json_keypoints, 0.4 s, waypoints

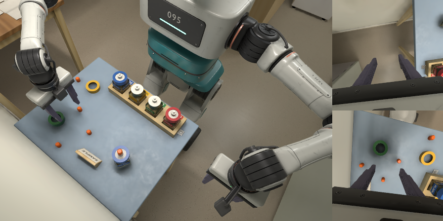R 503 -180 100, 0 0 -100, -100 -8 0, 76. L 420 385 179, 0 0 -100, 0 -100 0, 68. Base. Camera 608 272 800, -42 -22 -88, -60 79 9
{"right": {"points": [504.0, -180.9, 219.9, 551.4, -176.6, 99.7, 455.5, -184.3, 100.1]}, "left": {"points": [420.4, 386.0, 298.7, 420.3, 341.3, 178.9, 420.4, 429.7, 178.5]}, "base": [0.0, 0.0, 0.000]}

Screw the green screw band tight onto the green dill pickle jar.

{"right": {"points": [543.7, -233.6, 180.1, 588.3, -215.8, 60.1, 498.8, -251.2, 60.2]}, "left": {"points": [420.2, 385.1, 298.8, 420.0, 341.1, 178.7, 420.7, 429.5, 178.9]}}
